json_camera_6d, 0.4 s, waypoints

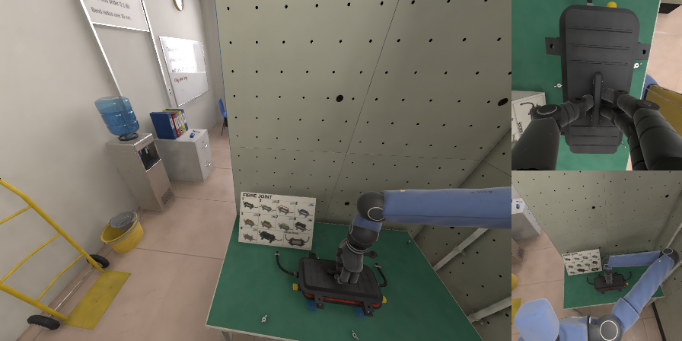R 343 412 689, 1 83 56, -14 56 -82, 7, tips 0 -15 176, 15 15 177, -15 15 178. Base. Camera 928, -1 -82 -57
{"arm": {"position": [0.343, 0.412, 0.689], "rotation": [0.991, 0.072, -0.117, -0.137, 0.557, -0.819], "gripper": 0.007, "thumb": [0.000, -0.015, 0.176], "index": [0.015, 0.015, 0.177], "middle": [-0.015, 0.015, 0.178]}, "base": [0.000, 0.000, 0.000]}

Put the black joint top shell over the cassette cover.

{"arm": {"position": [0.356, 0.417, 0.692], "rotation": [0.991, 0.071, -0.116, -0.136, 0.545, -0.827], "gripper": 0.000, "thumb": [0.000, 0.011, 0.163], "index": [0.015, -0.008, 0.166], "middle": [-0.015, -0.009, 0.167]}, "base": [0.000, 0.000, 0.000]}
